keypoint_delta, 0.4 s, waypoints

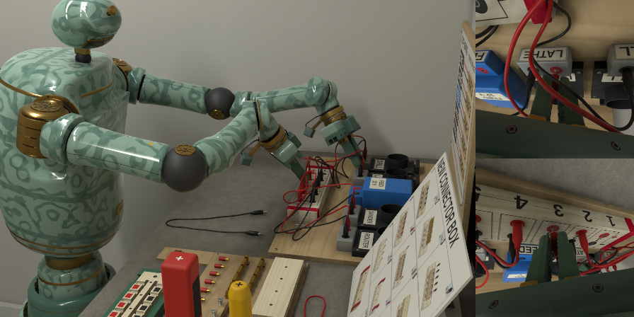R 145 557 1375, 55 82 18, -33 1 94, 9. L 303 559 1475, 45 82 -36, 62 0 78, 9. Base. Camera 625, -1 34 94, 100 3 0

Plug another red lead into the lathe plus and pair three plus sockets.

R505515501490505506496504490 L504516498489505496500505510 B500500500
